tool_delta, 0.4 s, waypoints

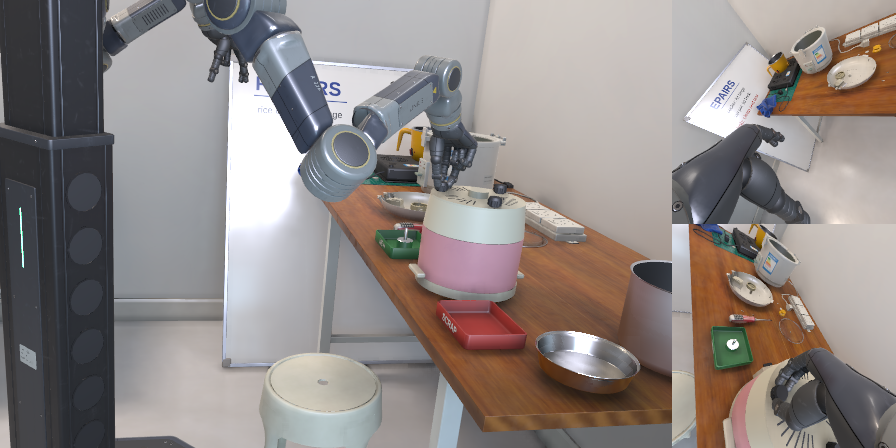R 235 250 1233, 0 100 -1, 57 1 82, 17, tips 15 32 123, 24 64 125, 5 64 124, -10 41 57, -21 40 52. L -265 112 1633, 0 100 0, -55 0 -83, 96, tips 15 12 123, 23 -106 124, 6 -106 125, -10 -40 66, -21 -39 60. Base. Camera 460, 2 28 96, 100 -9 0

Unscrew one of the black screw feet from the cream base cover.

R499501500500500398485t503524491i497485495m500487494r499501499l500501499 L500500500t500500500i500500500m500500500r500500500l500500500 B500500500
